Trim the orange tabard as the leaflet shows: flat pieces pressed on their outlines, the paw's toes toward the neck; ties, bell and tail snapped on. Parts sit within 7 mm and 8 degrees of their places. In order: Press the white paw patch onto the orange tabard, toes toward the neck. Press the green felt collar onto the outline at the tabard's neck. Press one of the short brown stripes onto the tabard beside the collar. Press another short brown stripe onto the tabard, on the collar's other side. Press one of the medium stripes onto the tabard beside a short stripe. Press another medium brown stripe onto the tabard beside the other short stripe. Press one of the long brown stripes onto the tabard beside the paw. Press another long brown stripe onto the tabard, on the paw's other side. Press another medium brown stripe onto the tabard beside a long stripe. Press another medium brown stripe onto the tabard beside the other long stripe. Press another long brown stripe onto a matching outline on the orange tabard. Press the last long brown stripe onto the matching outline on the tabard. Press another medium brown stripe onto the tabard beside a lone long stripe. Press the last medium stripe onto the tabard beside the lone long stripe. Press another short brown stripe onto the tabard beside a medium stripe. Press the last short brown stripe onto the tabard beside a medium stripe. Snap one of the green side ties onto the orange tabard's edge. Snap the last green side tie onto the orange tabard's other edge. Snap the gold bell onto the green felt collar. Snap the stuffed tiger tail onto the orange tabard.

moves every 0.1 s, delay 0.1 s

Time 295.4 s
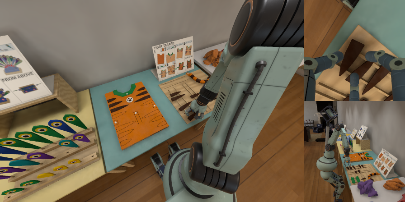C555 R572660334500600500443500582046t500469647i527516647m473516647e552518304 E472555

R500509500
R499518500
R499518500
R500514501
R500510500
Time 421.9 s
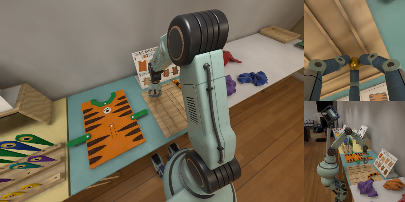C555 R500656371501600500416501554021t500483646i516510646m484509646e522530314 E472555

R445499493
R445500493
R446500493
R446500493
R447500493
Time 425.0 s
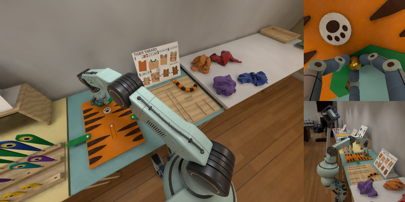C555 R410663359500600500416499554021t500483647i516509646m484509646e477571311 E472555

R500501500t500516491i480489489m520488487
R500504500t500523486i472484481m528483479
R500506500t500523486i472484480m529483478
R500508500t500523486i471484479
R500511500t500523486m529483478
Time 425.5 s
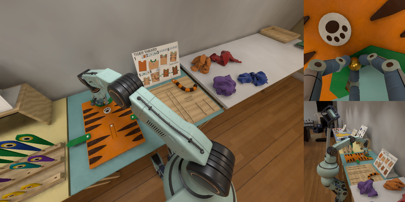C555 R410663359499600501416499554017t500484645i515509645m486509645e477572311 E472555

R500511501499500499500
Ri471483478m529483479
hold
hold
R500511500
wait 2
R500506500
R500502500
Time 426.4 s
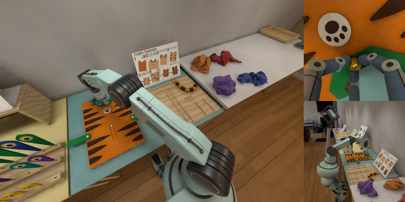C555 R410664360500600500416500555017t500484645i515508645m486508644e477573312 E472555

R499502498
R498502497
hold
hold
Rt500513494i484491491m516491491
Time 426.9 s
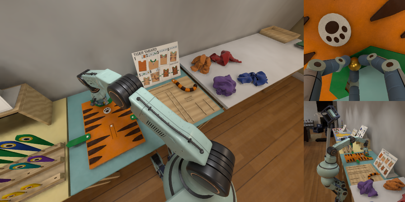C555 R410664359500600500416500555017t500484645i515508645m485508645e477572311 E472555

Rt500501500i499500500m501500500
Rt500498500i502501500m499501500
Rt500496500i503502500m498502500
Ri503501500
hold
Ri501500500
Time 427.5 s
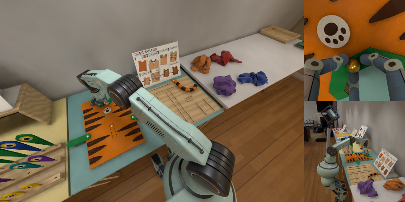C555 R410664358500600500416500554026t500479646i518510645m481511646e477573311 E472555

hold
hold
Rm502499499
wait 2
R500489500
R503479501t500495500i505503500m497502499
R516475506500501500500t500491501i508505501m492505500
R531477513500504500500t500491501i508505501m492505502
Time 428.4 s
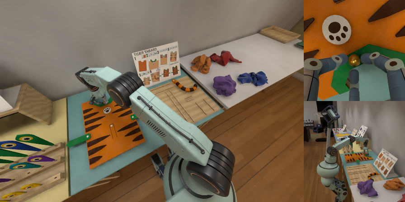C555 R412657360500600500416500555034t500475646i522512646m479512645e480567311 E472555

R543485518500508500500
R550494521500513500500m497501501
R551499521500515500500t500499500
R551500521500516499500
R551500521499517499500m500501500
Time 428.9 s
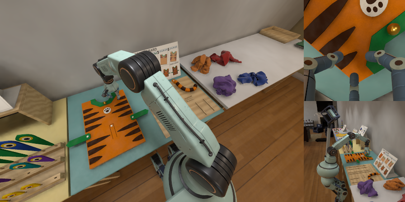C555 R438653370500600500431499573046t500469647i527515646m473515646e494551315 E472555

R552500521499517499500
R553500522500517500500
R551500522500517500500
R552500521500517499500
R551500521500516499500
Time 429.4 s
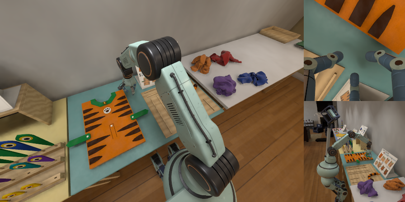C555 R463653381499600500455500589046t500469647i527515646m473516646e505545319 E472555

R552500522500517499500
R551500522500517500500
R551501521500517500500
R552501521500516499500
R551500521500516499500
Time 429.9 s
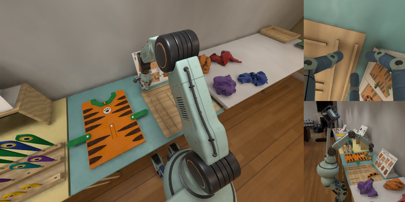C555 R491653393499600500485500599046t500469647i527515646m473516646e517542324 E472555

R551500522500517499500
R552500522500517500500
R552500521500517500500
R552500521501517499500
R551500521500516499500
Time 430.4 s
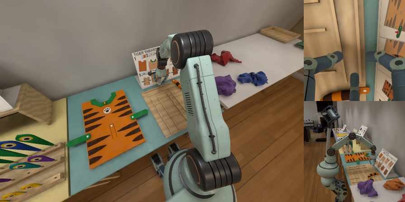C555 R520653404499600499517501599046t500469647i527515646m473516646e530544330 E472555

R551500522500516500500
R551501522500517500500
R550502521501516499500
R547505519501515499500
R537508515500512499500
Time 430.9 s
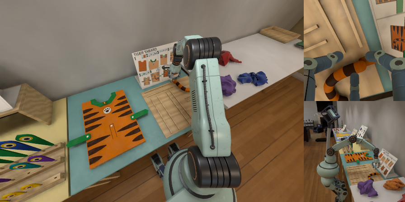C555 R550654417500600500549500587046t500469647i527515646m473516646e545554338 E472555

R526509511500508500500
R512506505
hold
R500500500
hold
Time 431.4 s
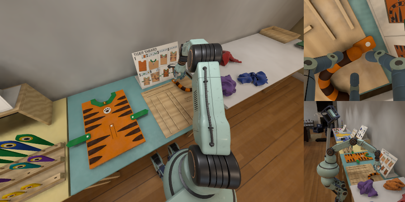C555 R557657420500600500555500584046t500469647i527515646m473516646e549558341 E472555

R500502501
R500511501
R500520501500501500500
R500524501
R500522500
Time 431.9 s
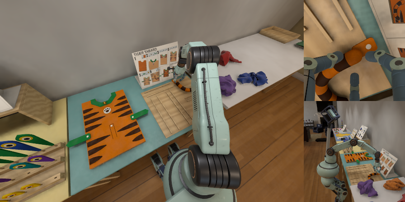C555 R557663420500600500555500583046t500469647i527515646m473516646e549561342 E472555

R500515500
R500509499
R500504500
hold
hold
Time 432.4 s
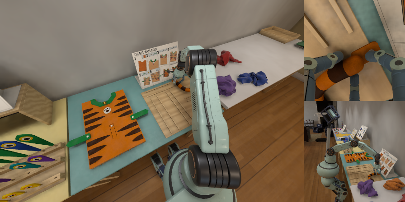C555 R557669420500600500555500583046t500469647i527515646m473516646e549565344 E472555

Rt500506500i496498500m505497500
Rt500502500i499499500m502498500
Rt500505498i494497498m506496498
Rt500505500i496498500m504497500
Rt500504501
Rt500499500i502501501m499500500
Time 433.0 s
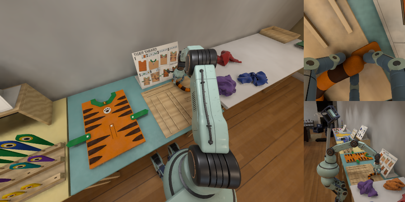C555 R557669420500600500555500583036t500474646i522513645m477513646e549565344 E472555

Rt500502499i497498499m504497498
Rt500504498i495497498m507496497
Rt500505498
Rt500506498i495497498m507496498
Rm506496498
Ri495497498
hold
R500498500t500504499i496498499m505496498
R500490500t500503499i497498499m504497498
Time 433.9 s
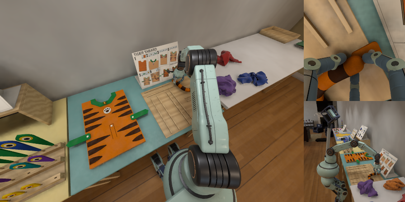C555 R557668420500600500555500583034t500475646i521512646m479513646e549565344 E472555

R498480498
R490471490
R480466481
R470474472
R463486466t500504499i496498499m504496499
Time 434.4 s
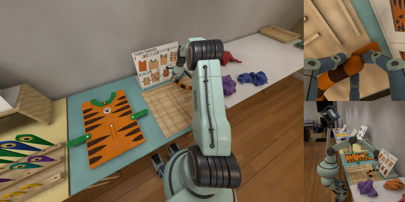C555 R549654413500600501555500583034t500475646i521512646m479513646e544550336 E472555

R461495463t500503499i497499499m503497499
R461498463t500504499i496498499m504496499
R460500462t500503499i497498499m504497498
R460500462t500504499m505497498
R460500462i496497499
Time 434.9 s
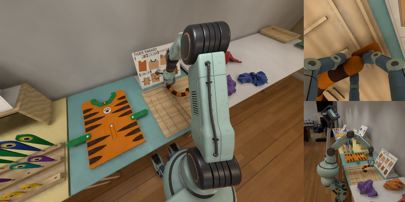C555 R529653394500600501555500583033t500475646i521512646m479512646e536538326 E472555

R461500463t500505498m506496497
R460500463t500504498m505497498
R460500463i497498499m504497499
R460500462t500503499
R461500463
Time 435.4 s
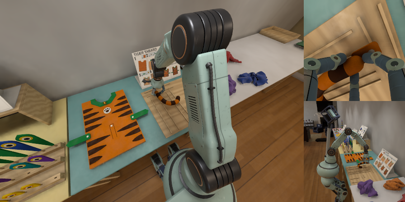C555 R508653374500600501555499583033t500475646i521512646m479512646e527529315 E472555

R461500464t500504499i496498499m505497498
R460500463499500500500t500503499i497498499m504497498
R460499463t500504499i496498499m505497498
R460500462t500503499i497498499m504497498
R461500463t500504499i496498499
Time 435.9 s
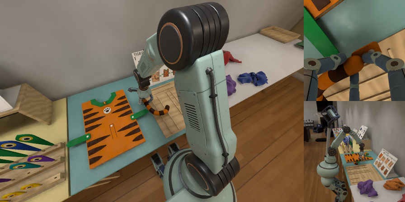C555 R486653354501600501555499583033t500475646i521512646m479512646e519525306 E472555

R460500463i495497498m505497497
R461500463t500505498
R460500463t500503499i497498499m503498499
R460500463m504498499
R461500463t500504498i496497498m505497498
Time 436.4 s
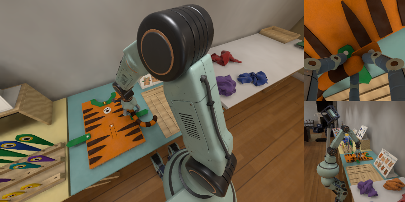C555 R465653333501600501555499583033t500476646i521512646m479512646e510524298 E472555

R461500463t500503499i497498499
R461500463t500504498i496497498
R461501464i495497498m505497498
R463503465t500504499i496498499m504498499
R471506473
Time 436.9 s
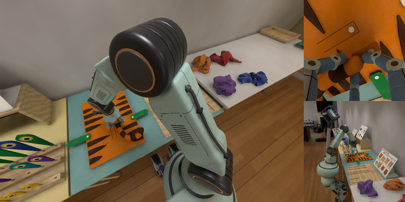C555 R443654313501600501555499583032t500476646i521512646m480512646e500527291 E472555

R481506482i497498499
R490503491t500503499
R497501497t500502499i498498499m503497498
hold
Rt500503499
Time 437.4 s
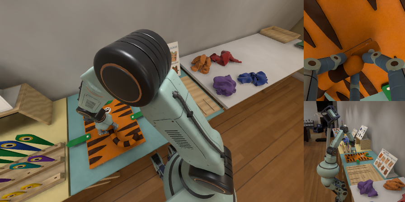C555 R436655306500600500555499583034t500475646i521512646m479513646e494530288 E472555

R501501501
R501508501
R500515501
R500514500
R500509500
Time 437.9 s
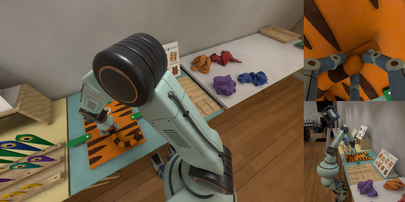C555 R436660307500600500555500583034t500474646i521512646m479513646e492531289 E472555

R500506500
R500505500
R500506500
R500507500
R500510500t500505498i497499499m504495498
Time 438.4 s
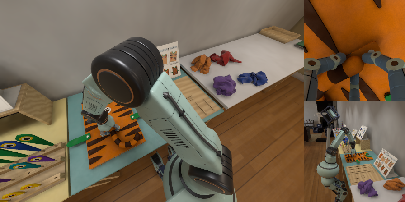C555 R436663307500600500555500583034t500475646i521512646m479513646e491533290 E472555

R500513500m505495498
Ri496498499m507496498
Ri497498501
hold
hold
R501510498
